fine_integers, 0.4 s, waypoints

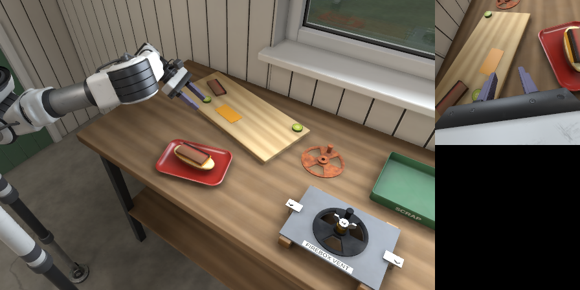R 764 -98 91, 35 -67 -65, -89 -46 0, 46. Base. Camera 260 -801 746, 45 54 -71, 75 -66 -3
76409,-9846,9087,21515,-13064,9924,4607,0,0,0

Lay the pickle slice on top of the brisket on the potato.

83385,-3600,7991,22527,-12019,10391,4607,0,3,1
